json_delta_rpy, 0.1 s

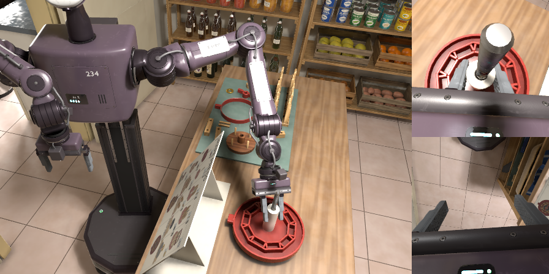R 322 -35 1097, 0 0 -100, 0 100 0, 110. L 413 576 962, 67 8 -74, 11 -99 0, 37. Base. Camera 979 338 1856, -72 3 -70, 2 100 2

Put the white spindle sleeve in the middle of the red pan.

{"left": {"position": {"x": 0.0, "y": 0.0, "z": -1.9}, "grip": 0.25}}
